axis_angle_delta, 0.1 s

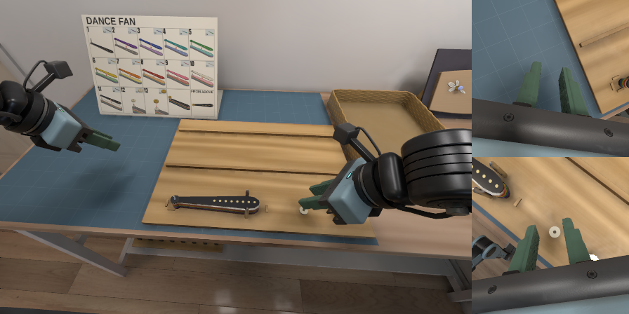R 422 -135 79, 32 38 -87, 76 -65 0, 31. L 507 301 123, 41 -30 -86, -58 -81 0, 24. Base. Camera 215 5 432, 65 4 -76, 6 -100 0

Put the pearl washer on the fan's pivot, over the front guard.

right position: 0.1 0.0 -2.3; rotation: -0.51 0.84 0.17 0.1
left position: 0.0 0.0 0.0
